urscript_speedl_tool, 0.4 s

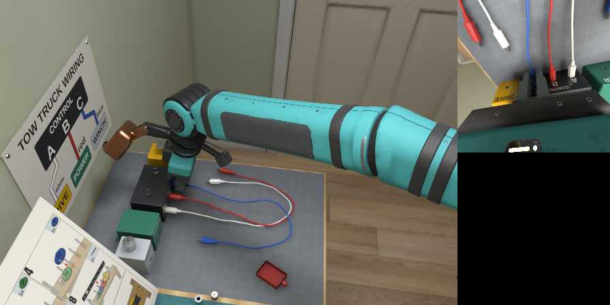R -110 749 614, -17 99 2, -15 0 -99, 12. Camera 780, 0 73 69, 100 0 0

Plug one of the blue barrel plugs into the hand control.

speedl(in_tool([0.000, -0.002, 0.000, 0.00, 0.00, 0.00]), a=5)
rq_move(196)
